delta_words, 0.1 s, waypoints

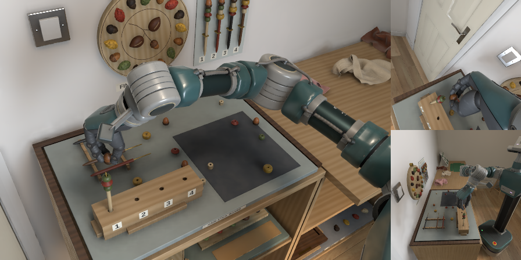R -146 552 524, 0 100 -1, -88 1 48, 10, tips 15 34 124, 24 58 126, 6 59 125, -10 43 56, -22 42 51. Base. Camera 785, 3 67 74, 100 -5 0

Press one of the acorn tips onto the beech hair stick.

R left 1 near 6 tipaway 0 close 10t501510497i498493498m500495498r500500500l500500500 B500500500
